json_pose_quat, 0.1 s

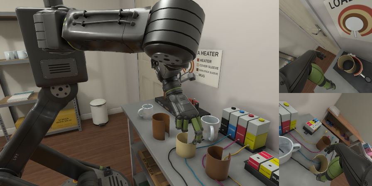R 393 -326 85, 1 0 -100, 7 -100 0, 83, tips 15 -2 124, 24 95 126, 6 95 125, -10 40 66, -22 39 60. L 511 103 196, 0 0 -100, -41 -91 0, 93, tips 15 7 124, 24 -101 125, 6 -101 125, -10 -40 66, -21 -39 59. Base. Camera 100 -707 394, 30 90 -32, 94 -33 -5
{"right": {"position": [0.393, -0.326, 0.085], "rotation": [0.002, 0.999, 0.034, 0.003], "gripper": 0.083, "thumb": [0.015, -0.002, 0.124], "index": [0.024, 0.095, 0.126], "middle": [0.006, 0.095, 0.125], "ring": [-0.010, 0.040, 0.066], "little": [-0.022, 0.039, 0.060]}, "left": {"position": [0.511, 0.103, 0.196], "rotation": [0.001, -0.978, 0.208, -0.001], "gripper": 0.093, "thumb": [0.015, 0.007, 0.124], "index": [0.024, -0.101, 0.125], "middle": [0.006, -0.101, 0.125], "ring": [-0.010, -0.040, 0.066], "little": [-0.021, -0.039, 0.059]}, "base": [0.000, 0.000, 0.000]}

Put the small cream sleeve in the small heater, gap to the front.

{"right": {"position": [0.393, -0.325, 0.066], "rotation": [0.000, 0.999, 0.037, 0.002], "gripper": 0.075, "thumb": [0.015, 0.003, 0.125], "index": [0.024, 0.092, 0.126], "middle": [0.006, 0.092, 0.125], "little": [-0.021, 0.040, 0.060]}, "left": {"position": [0.511, 0.102, 0.196], "gripper": 0.094, "thumb": [0.015, 0.008, 0.124], "middle": [0.006, -0.102, 0.125]}}
